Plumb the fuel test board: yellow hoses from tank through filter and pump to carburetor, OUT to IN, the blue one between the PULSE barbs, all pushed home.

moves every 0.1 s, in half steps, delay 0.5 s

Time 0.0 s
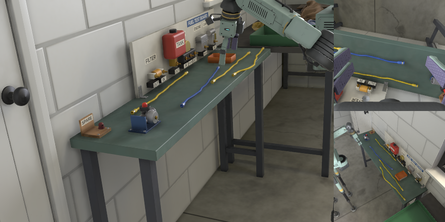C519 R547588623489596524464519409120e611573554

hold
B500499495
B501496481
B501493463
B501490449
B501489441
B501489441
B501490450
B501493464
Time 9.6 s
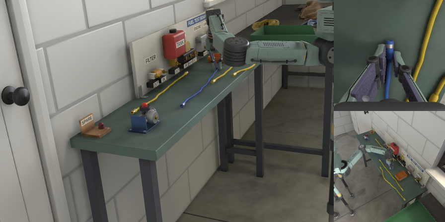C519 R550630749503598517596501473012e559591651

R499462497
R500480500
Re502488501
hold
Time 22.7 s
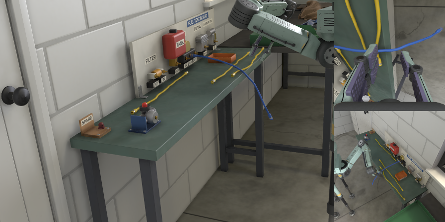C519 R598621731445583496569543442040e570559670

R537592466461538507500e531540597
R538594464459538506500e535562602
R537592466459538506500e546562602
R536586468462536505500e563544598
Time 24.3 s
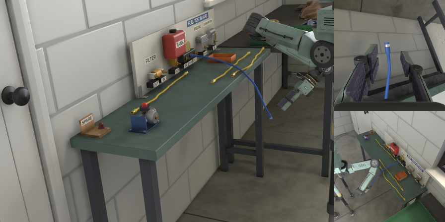C519 R621674710426566489494477403040e593582722

R456512504504480489500
R459514499504488493500
R470514496
R483510497500500500500
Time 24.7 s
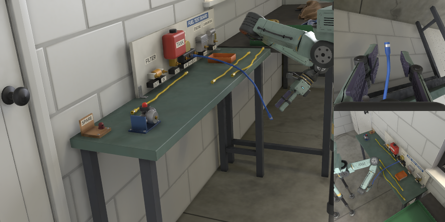C519 R616675711431571484502480402040e584579713

R494502499
hold
hold
R490514497500498500500
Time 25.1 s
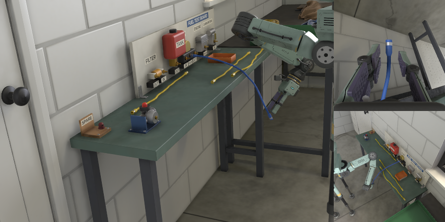C519 R607678711438576478513482402032e576577702

R482524494500496500468
R487518495
hold
hold
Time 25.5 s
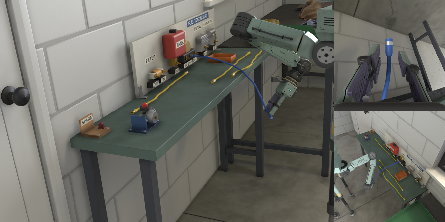C519 R606679711438575478513482402032e576577702

hold
hold
hold
hold
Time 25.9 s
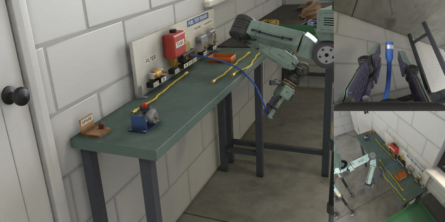C519 R603682710439575477515482403025e575579701

hold
hold
R502484513508496495500e488492477
R503464527518490490500e473486444
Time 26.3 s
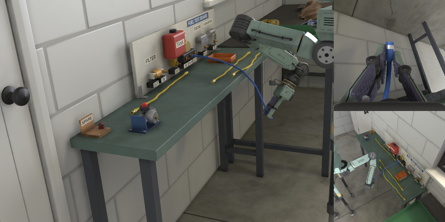C519 R603682710439576477515482403012e575579701

R503442541528484484500e468468421
R505428554536478479500e464474404
R506418560539474474500e462490391
R504416563540472472500
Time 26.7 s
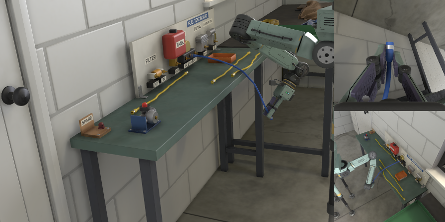C519 R604682710439576477515483403012e574578699

R505412566539472470500
R508412565536472468500
R505412566534470467500
R505414566532468466500e490512450
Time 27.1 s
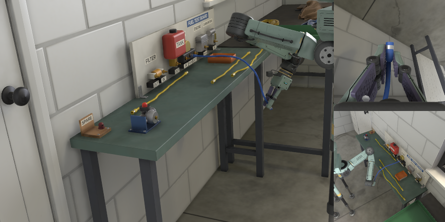C519 R605668720452587488527501404012e566574679

R507414567531468463500e492516463
R506412569530468462500e493518473
R501416568525464461500e494520487
R497420568521462464500e496516500
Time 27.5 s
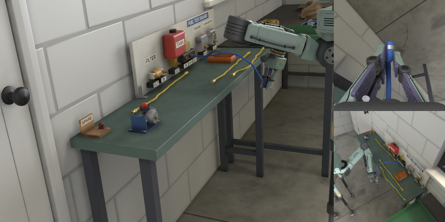C519 R606649734474596506549518415012e563573662

R491428569517458468500e499504513
R483436567513454470500e504492521
R475450566507452476500
R467460564503448483500
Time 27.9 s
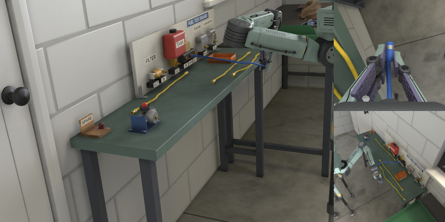C519 R607630748496597524573519434012e562577657

R460474560497444489500
R455488552496444495500e520460537
R451496548495444501500e517476542
R447500545495444504500e513494552
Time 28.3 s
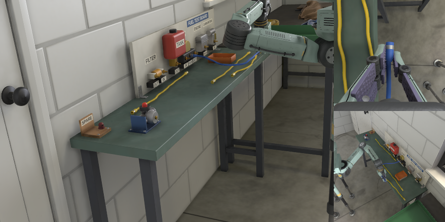C519 R604616762509593535593505463012e562576661

R447502545497444505500e511506556
R447504545499444506500e513508557
R449502546500444507500
R449504546502444508500
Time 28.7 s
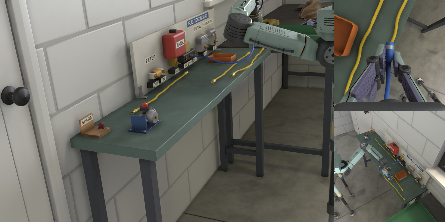C519 R595611775501593536600497503012e566570670

R446504544506444510500e521500550
R443506541510448511500e515516546
R434518533511450509500
R430528524511456509500
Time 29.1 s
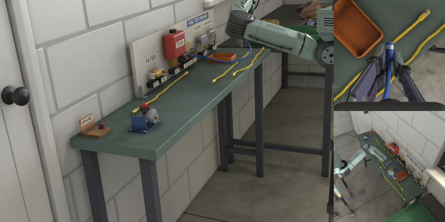C519 R584611785485594531590500543012e569570682

R438528514509466508500
R455522508506476506500
R475512504502488504500
hold
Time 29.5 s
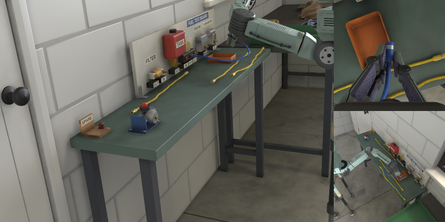C519 R572612794468591525565502576012e572572693

hold
hold
hold
R483500509502496501500
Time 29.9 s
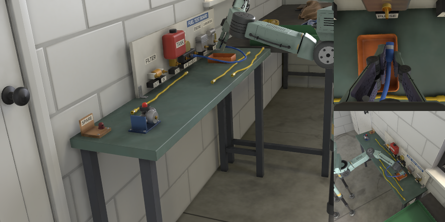C519 R560617797458588521546500589012e573575695

R469498517502494501500
R468500518502496501500
R472500516502498501500
R476498513e507498509
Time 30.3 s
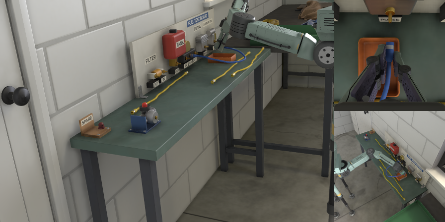C519 R559618797458588521546501589012e573575695

R479498511
R490498506
hold
hold
